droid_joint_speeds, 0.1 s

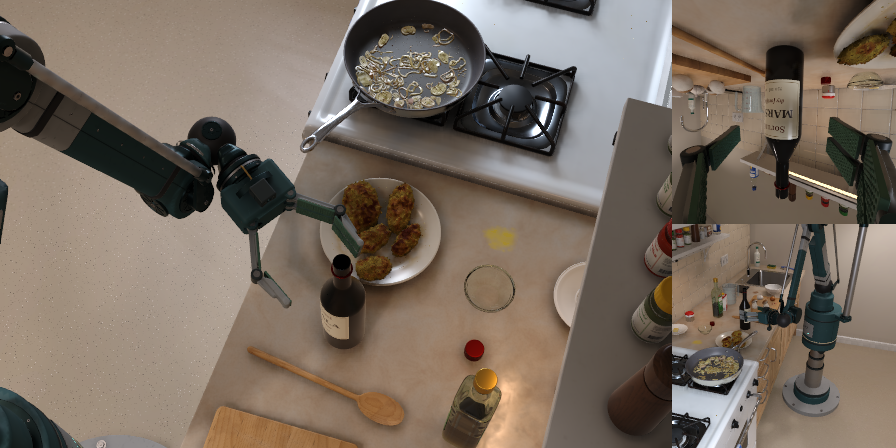R joints -29 35 160 -80 105 93, 656 16 1048, 24 -96 -17, 97 24 0, 140. Torso joints 182. Camera 448 -535 2349, 18 43 -89, 90 -43 -2

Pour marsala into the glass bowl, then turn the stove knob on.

[0.16, 0.14, 0.23, -0.20, -0.21, -0.05, 0.15, 0.000]
